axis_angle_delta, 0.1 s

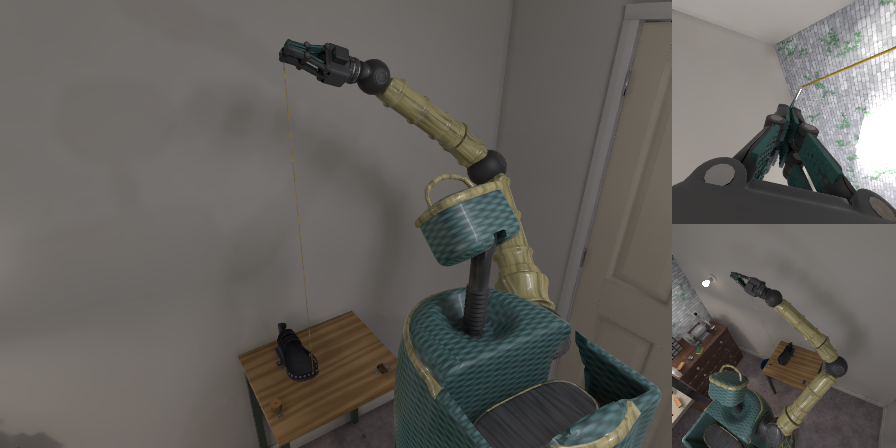R 514 190 1240, 0 94 33, -61 27 -75, 1. Camera -470 522 1313, 82 -35 -45, -42 -91 -5

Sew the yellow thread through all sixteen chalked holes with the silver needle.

position: 0.5 -0.2 -2.0; rotation: -0.87 -0.46 -0.18 2.7; gripper: 0.0
